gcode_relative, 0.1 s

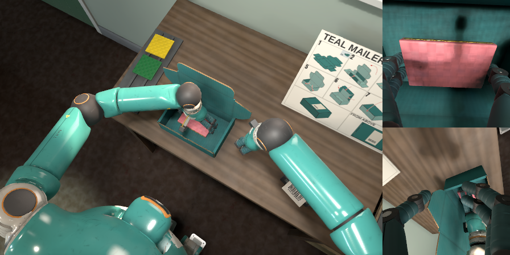R 487 -122 213, 20 18 -96, -90 42 -11, 45, tips 0 -31 145, 12 31 146, -12 30 147. L 497 84 39, 5 -2 -100, 1 100 -2, 116, tips 0 69 146, 12 -65 146, -12 -65 147. Base. Camera 228 -149 1042, 22 23 -95, 51 -85 -8

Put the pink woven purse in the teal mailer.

T2 G91 G1 X0.1 Y0.0 Z-3.2 A0.2 B-0.1 C-0.2 S101.6
